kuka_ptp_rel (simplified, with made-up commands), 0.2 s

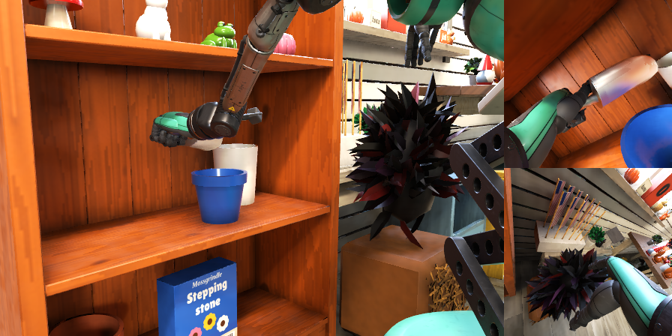R joints 135 15 -89 114 -111 94 -82, 505 77 769, 0 0 -100, 100 0 0, 96, tips 15 -12 123, 21 106 124, 4 106 125, -13 107 122, -28 104 102. L joints -51 35 45 114 126 30 -50, 327 661 557, 44 44 -78, -51 -60 -62, 0, tips 63 -96 79, 22 -37 60, 5 -41 66, -12 -41 59, -29 -45 51. Torso joints 17. Camera -580 473 660, 99 1 -15, 1 -100 -1

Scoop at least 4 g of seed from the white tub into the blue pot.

L: PTP_REL {A1 -3.61, A2 3.78, A3 2.09, A4 0.18, A5 11.47, A6 -0.50, A7 -1.27}
